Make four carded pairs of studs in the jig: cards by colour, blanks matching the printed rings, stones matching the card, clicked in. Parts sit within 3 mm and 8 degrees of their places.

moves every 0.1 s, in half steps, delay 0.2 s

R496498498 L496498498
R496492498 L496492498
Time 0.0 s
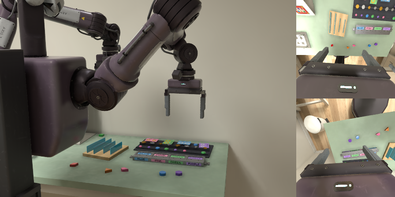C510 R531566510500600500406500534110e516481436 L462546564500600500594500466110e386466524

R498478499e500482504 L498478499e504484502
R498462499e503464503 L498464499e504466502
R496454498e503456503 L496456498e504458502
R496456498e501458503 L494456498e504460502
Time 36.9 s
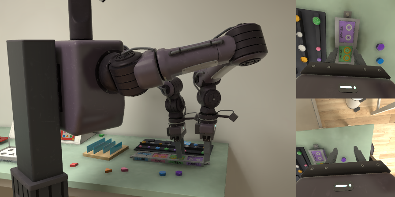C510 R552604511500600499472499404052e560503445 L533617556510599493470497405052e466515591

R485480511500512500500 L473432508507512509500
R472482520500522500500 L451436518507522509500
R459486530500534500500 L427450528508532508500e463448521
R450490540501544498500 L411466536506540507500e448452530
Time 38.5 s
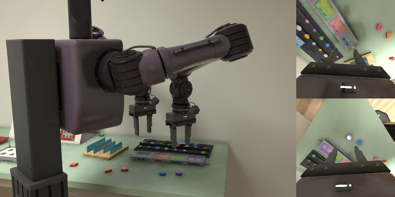C510 R530599529500600500417500445055e559502467 L494599571501600500417501445052e436496605

R498498499 B498495518
B496491531
L499498497 B495487543
B494484553
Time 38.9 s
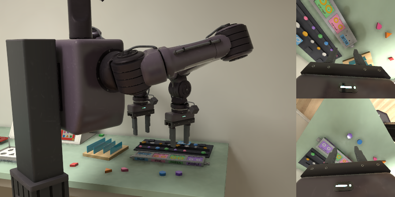C510 R528599532500600500420500440055e560502472 L490599572501600500420501440052e431496603

B494482561
B493481568
B493479573
B492479574
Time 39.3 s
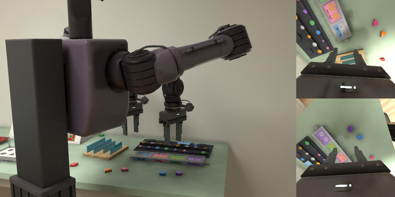C510 R521599540500600500432500427055e563502487 L476599572501600500432501427052e412496592

B492479573
B493480570
B494481566
B494483559
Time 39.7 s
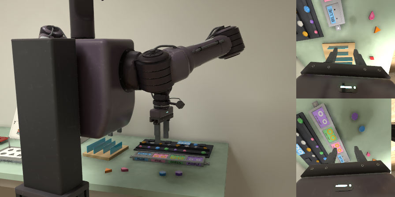C510 R510599548500600500450500413055e564502506 L459599569501600500450501413052e393496574

B494486549
B495489538
B497492527
B499496515
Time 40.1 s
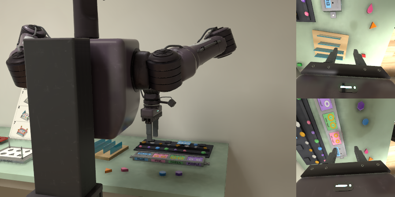C510 R502599553500600500465500407055e561502519 L448599565501600500464501407052e382496560

hold
hold
hold
hold
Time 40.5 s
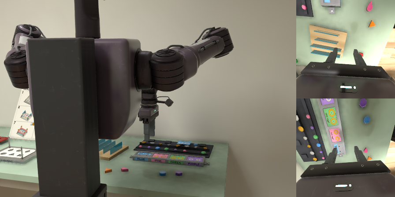C510 R500599554500600500467500406055e561502522 L447599565501600500467501406052e380496557

hold
hold
hold
R509500510 L507500505
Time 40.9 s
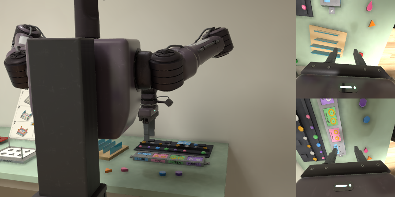C510 R500599553500600500467500406055e561502521 L446599565501600500467501406052e380496558

R519502526 L515502511
R537504551 L528504521
R552506572 L539504532
R559506582 L545506537
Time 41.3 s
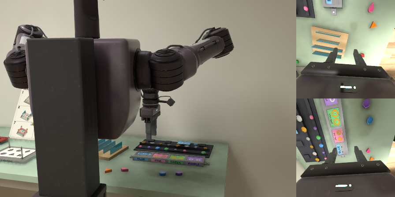C510 R505600560500600500467500406055e561503521 L450600568501600500467501406052e384496559

R560508584e486502513 L546508539
R561508585e479502519 L546508539
R561506587e472508525 L547508538
R560508584e465514531 L547508538502498501500
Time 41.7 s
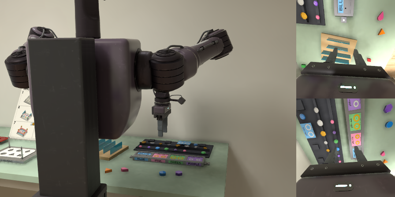C510 R519602579500600500467500406055e559504523 L460602577501600500467500406052e395499562

R560508584e456518536 L546508539
R560506584503498499500 L544506539
R554504577 L540506534
R539502556 L528502525501500498500
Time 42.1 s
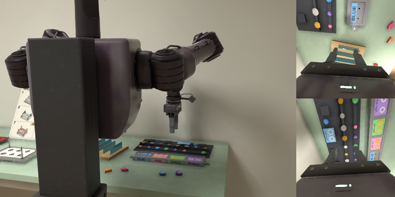C510 R532604598500600500468500405055e550507530 L471604586500600500468500405052e407501563

R523500534 L516500513
R510498513 L507500505
R500498500
hold
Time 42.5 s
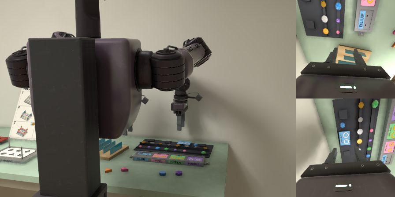C510 R538605608500600500468500405055e544511535 L476604590501600500468501405052e412503563

R499498497
hold
hold
hold
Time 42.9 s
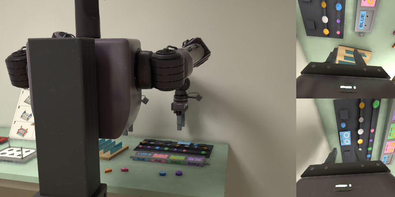C510 R539605608500600501468501405055e543511535 L476605590501600501468501405052e412503563

R498498495 L496498498
R496498494
hold
hold
hold
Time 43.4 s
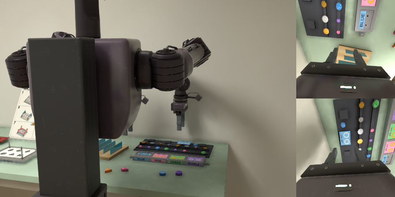C510 R538605608500600501468501405055e543511535 L476604590501600501468501405052e412503563

R500506496
R500516496
R497526497
R497536497
R497544497
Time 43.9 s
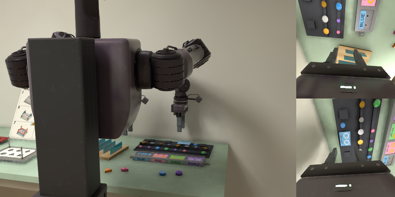C510 R538608608500600501468501405055e543513535 L476604590501600501468501405052e412503563

R499544497
R499542497500500500500
R500536496
R497526497e482536506
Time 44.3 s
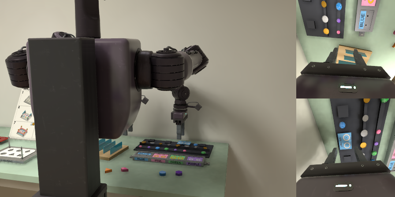C510 R538617608500600500468500405055e541518536 L476604590501600501468501405052e412503563

R497518497
hold
R500500496
hold
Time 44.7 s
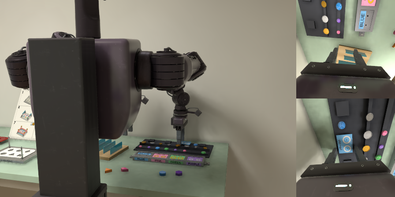C510 R538623608500600500468500405055e540524537 L476604590501600501468501405052e412503563

hold
R498498495500500500488
hold
hold
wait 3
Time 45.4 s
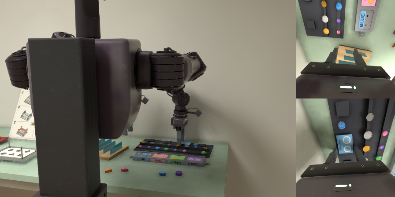C510 R538623608500600500468500405046e540524537 L476604590501600501468501405052e412503563

R498490495 L497496497
R498476495500500500497 L497494497
R498456495 L497488497
R498438495 L497484497
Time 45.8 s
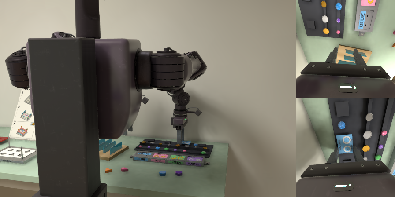C510 R538621608500600500468500405046e540523537 L476604590501600501468501405052e412503563

R487428486 L492482492500498500500
R467424471500498500500 L482482486500496500500
R446434453498496499500 L469484476500496500500e470484498
R425452437498494499500 L460488467500494500500
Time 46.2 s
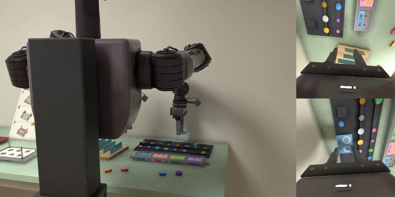C510 R535606605500600501468501405046e546513534 L474601589501600501469501405052e409501562

R413470430500492500500 L452492464500492500500
R411486429500492500500 L450496463500492500500
R412498432500492500500e496484498 L451500462500492500500
R412502432499492502500e486476503 L453500462498492499500
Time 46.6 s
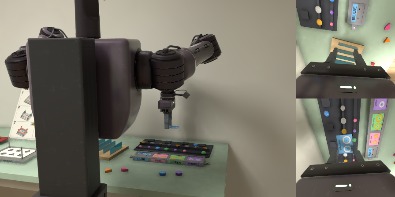C510 R517599591500600501474501404046e553507529 L464599581501600501474501403052e398498562

R412500427497492501500 L453500462498492499500
R412498427498492499500 L451500462500494500500
R412498427500492500500 L452498460499494502500
R413500430499492502500e465488515 L454498461499492502500e461496490
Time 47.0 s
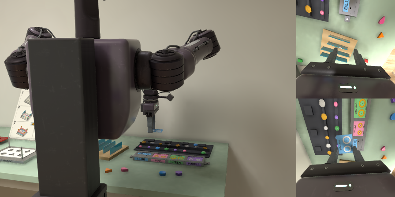C510 R498599576501600500480500402046e550504530 L454599573501600501479501402052e387498560

R416500431499492502500e454478517 L455500463500492500500e460496487
R418498432500492500500e453488519 L457500464500492500500
R430498444500494500500e457502519 L463500469500494500500
R454500461e470504513 L475500478
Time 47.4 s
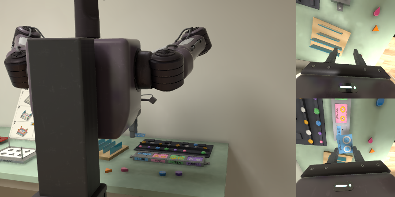C510 R479599561500600501485501401046e541501533 L444599565501600501485501401052e377497557

R476500479499498502500 L488498488500498500500
R493500491 L498498495
hold
hold
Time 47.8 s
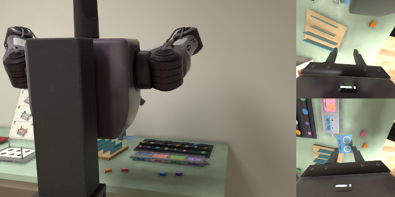C510 R472599555500600500487500401046e537501535 L440599562501600501487501401052e373498555

hold
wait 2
R503500499 L503498497
hold
R503498499
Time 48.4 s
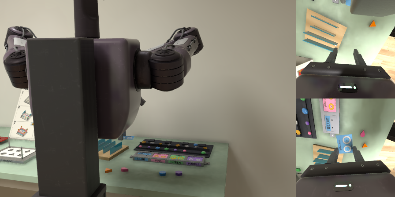C510 R472599556500600500487500401046e537501535 L440599562501600500487501401052e373498556

hold
hold
B500500499
B500500489
B499500472
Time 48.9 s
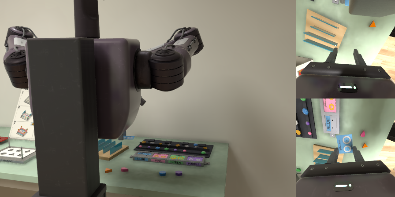C510 R472599556500600500487500401046e537501535 L440599562501600500487501401052e373498556

B499500457
B499500452
B499500459
B499500476
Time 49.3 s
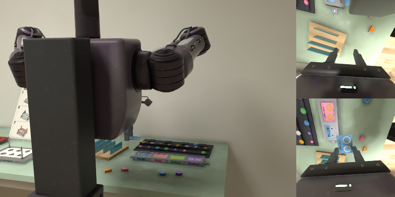C510 R483599553500600500476500403046e545501525 L452599563501600500476501403052e385498564

hold
L496500498500500500500
hold
hold
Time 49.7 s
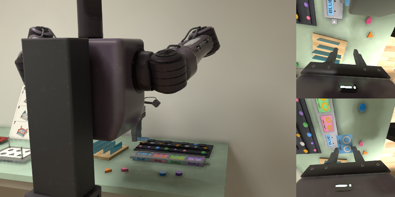C510 R486599551500600500472500404046e548501521 L456599563501600500472501404052e389498566

hold
hold
hold
hold
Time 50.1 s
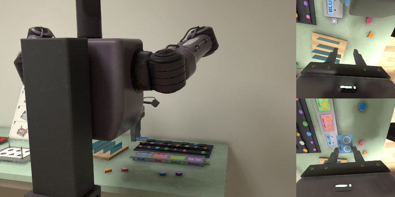C510 R486599551500600500472500404046e548501521 L456599563501600500472500404052e389498566

R502508510499500502500
R504518521500500504500
R507530534501500507500
R510540543500498511500
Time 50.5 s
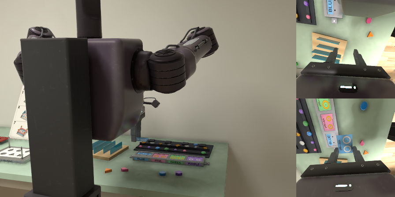C510 R487601554498600500472499404046e548503521 L456599563501600500472500404052e389498566

R510548548500498511500
R509552545501500509500
R507548535501500507500
R504542526501500507500
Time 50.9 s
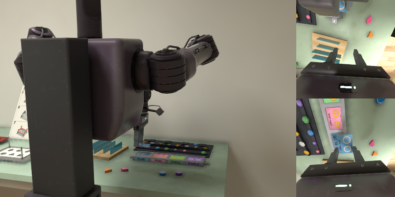C510 R488610563492600499473497404046e548508522 L456599563501600500472500404052e389498566

R502532512
R502520501
R501508498
hold
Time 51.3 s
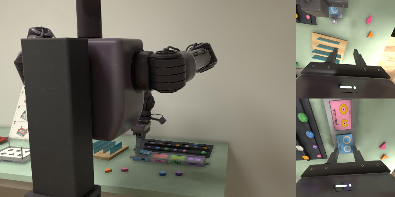C510 R489619568488599499473496404046e547515524 L456599563501600500472500404052e389498566

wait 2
R499500497
R499502497
R501504498
hold
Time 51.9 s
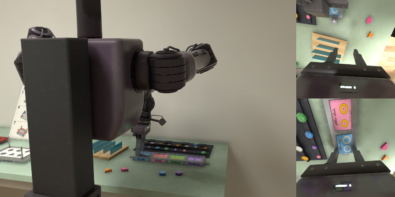C510 R489620568488599500473496404046e547516524 L456599563501600500472500404052e389498566

hold
R503498499500498500500
Re492494503
R503498499500500500506
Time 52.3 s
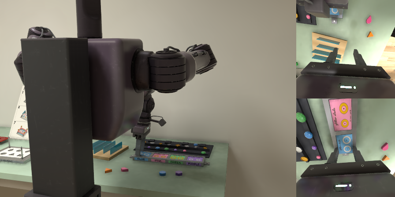C510 R489621568488599500473496404046e547517524 L456599563501600500472500404052e389498566

hold
R503500499
hold
hold
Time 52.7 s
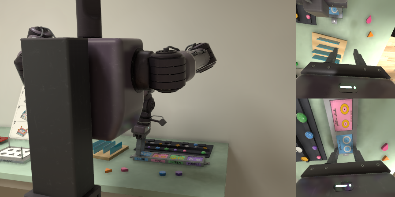C510 R490620568488599499473496404046e546516524 L456599563501600500472500404052e389498567

hold
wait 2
R501486498 L501498498500500500480
R502470496501500498480
R503452497501500494500
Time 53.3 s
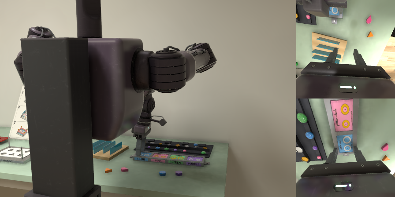C510 R490620568488599499473496404052e547515524 L456599563501600500472500404052e389498567

R509438499499500491500 L504498502
R525432507500500489500 L519498517
R549436517501502487500 L534498537500502500500
R575448528500504489500 L552498557
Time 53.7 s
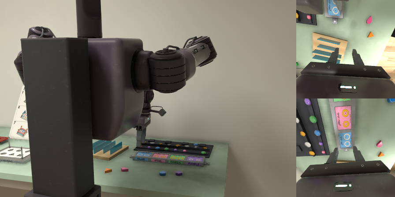C510 R493607569494600500473498404033e547507523 L458599565501600500472500404032e391498567

R594464534e516472483 L566498570500502500500
R602482535499502497500 L572498576
R600494536501502498500 L572496576501502498500e579504503
R598498535501504498500 L571496578503504499500
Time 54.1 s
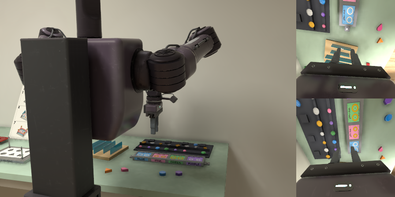C510 R512599577499600500471499404032e550501519 L471599580501600499471500404032e404499569

R598498535 L568496579
R593500536500502500500 L566498574500502500500
R586500533500502500500 L561498570501502498500
R564498523501502498500 L545498552
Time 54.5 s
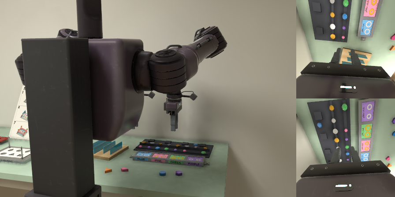C510 R533599585499600500469499405032e553503517 L487599597501600499468500405032e422501568

R538498514 L526496531
R514498504 L510496513
R501496498
hold
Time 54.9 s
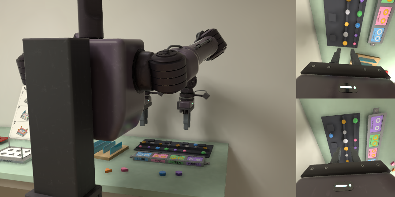C510 R544599589500600500468500405032e553504518 L494598606501600500468500405032e433504566

hold
R499500497
hold
R497500497 L496500498
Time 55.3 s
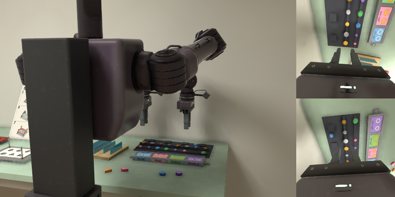C510 R544599589500600500468500405032e553504518 L494598606501600500468501405032e432504566

L494500498
hold
hold
hold
hold
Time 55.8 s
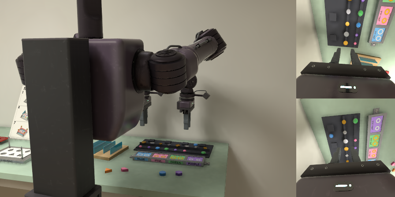C510 R544599589500600500468500405032e553504518 L494599606501600500468501405032e432504566

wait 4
R499508497 L499508497
R499518497 L499518497
R499532497 L496534498
R499544497 L498546499
R499552497 L499552497
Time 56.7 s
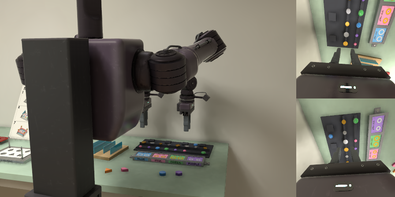C510 R544603589500600500468500405032e553506519 L494603606501600500468500405032e433507567

R498552499 L499554497
R497550497e495546511 L498552499
R497544497 L499546497
R500534496 L499534497
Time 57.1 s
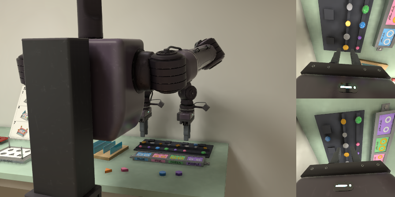C510 R543615589500600500468500405032e552514521 L494615606501600500468500405032e435515567

R499522497 L497522497
R499510497 L496508498
hold
L497498497
